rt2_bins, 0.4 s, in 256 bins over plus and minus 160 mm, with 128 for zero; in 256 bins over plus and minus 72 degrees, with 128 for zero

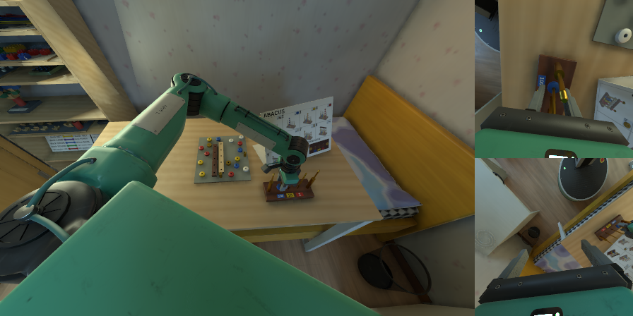R 375 -419 463, 0 0 -100, 0 100 0, 110. L 500 21 76, 0 0 -100, 85 52 0, 37. Base. Head 27 51. Camera 122 32 658, 56 29 -78, 45 -89 0

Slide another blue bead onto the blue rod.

0 128 128 128 128 128 128 0 127 128 131 128 128 128 169 128 128 128 128 128
